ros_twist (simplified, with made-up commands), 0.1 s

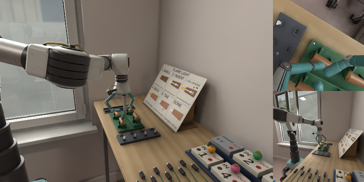R 576 -115 55, 1 1 -100, 0 100 1, 15, tips 0 9 194, 13 8 146, -14 8 146. Base. Camera 348 -910 492, 34 88 -33, 94 -35 0

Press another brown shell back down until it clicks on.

twist: {linear: {x: 0.000, y: 0.000, z: 0.000}, angular: {x: 0.00, y: 0.00, z: 0.00}}
gripper: {position: 0.000}
thumb: {thumb_x: 0.000, thumb_y: -0.014, thumb_z: -0.002}
index: {index_x: 0.000, index_y: 0.000, index_z: 0.000}
middle: {middle_x: 0.000, middle_y: 0.000, middle_z: 0.000}
cmd_vel: {linear: {x: -0.003, y: 0.001}, angular: {z: 0.00}}
